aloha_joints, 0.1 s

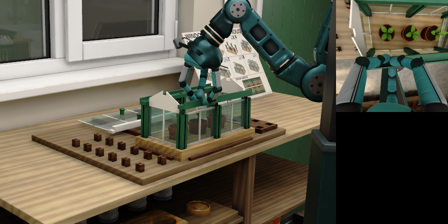R joints -83 7 129 8 -95 152, 141 362 1070, 21 7 -98, 33 -94 1, 11, tips 0 -15 151, 3 2 145, -20 12 151. Torso joints 832. Base. Camera -1211 400 1380, 97 3 -25, 4 -100 3
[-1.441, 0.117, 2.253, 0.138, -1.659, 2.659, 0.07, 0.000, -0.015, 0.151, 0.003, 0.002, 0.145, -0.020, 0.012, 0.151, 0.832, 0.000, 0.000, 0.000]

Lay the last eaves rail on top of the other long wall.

[-1.449, 0.103, 2.260, 0.125, -1.637, 2.655, 0.00, 0.000, -0.007, 0.147, 0.003, 0.002, 0.145, -0.004, 0.002, 0.144, 0.832, 0.000, 0.000, 0.000]
